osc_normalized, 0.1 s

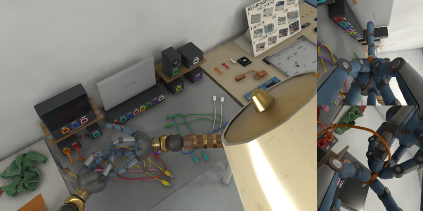R 692 128 156, 42 90 12, -9 -10 99, 5, tips 0 -12 162, 116 0 177, 0 12 161, -115 0 177. L 671 145 155, 51 -86 -7, 53 25 81, 2, tips 0 10 176, 10 0 176, 2 -12 177, -12 2 177. Base. Camera 86 223 1184, 52 -30 -80, -55 -83 -5

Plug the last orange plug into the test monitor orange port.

[0.000, 0.000, 0.000, 0.000, 0.000, 0.000, 1.00, 0.000, 0.000, 0.000, 0.000, 0.000, 0.000, 0.000, 0.000, 0.000, 0.000, 0.000, 0.000, -0.008, -0.002, -0.006, 0.000, 0.000, 0.000, 1.00, 0.000, 0.000, 0.000, 0.000, 0.000, 0.000, 0.000, 0.000, 0.000, 0.000, 0.000, 0.000, 0.000, 0.000, 0.000]
